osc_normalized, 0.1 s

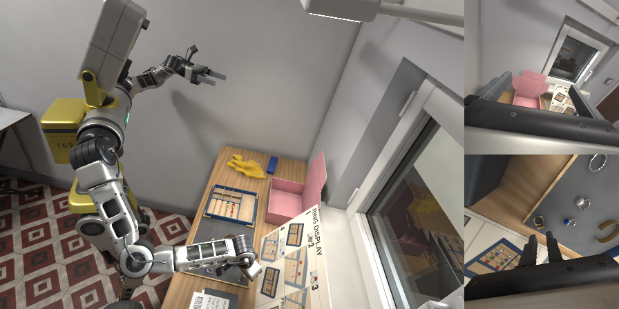R 503 -403 50, 25 14 -96, -49 87 -1, 19. L 448 148 530, 85 -52 -7, -51 -85 14, 110. Base. Camera 253 -822 903, 24 77 -60, 97 -21 12

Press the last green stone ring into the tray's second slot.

[0.000, 0.000, 0.000, 0.000, 0.000, 0.000, 0.66, 0.000, 0.000, 0.000, 0.000, 0.000, 0.000, -1.00, 0.000, 0.000, 0.000]
